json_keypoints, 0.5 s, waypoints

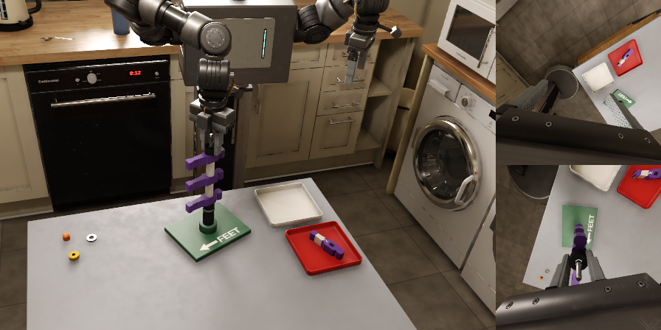R 548 -157 300, 1 0 -100, 69 72 0, 29. L 401 279 428, 0 0 -100, 78 -63 0, 110. Camera 1638 -355 1050, -78 22 -58, 22 97 7
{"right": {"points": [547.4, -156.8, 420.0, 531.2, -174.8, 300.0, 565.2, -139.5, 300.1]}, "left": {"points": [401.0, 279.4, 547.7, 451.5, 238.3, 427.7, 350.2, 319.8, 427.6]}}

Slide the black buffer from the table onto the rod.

{"right": {"points": [548.8, -157.7, 419.9, 524.2, -183.2, 300.0, 572.8, -132.8, 299.7]}, "left": {"points": [401.2, 279.1, 547.8, 451.7, 238.0, 427.8, 350.4, 319.5, 427.7]}}
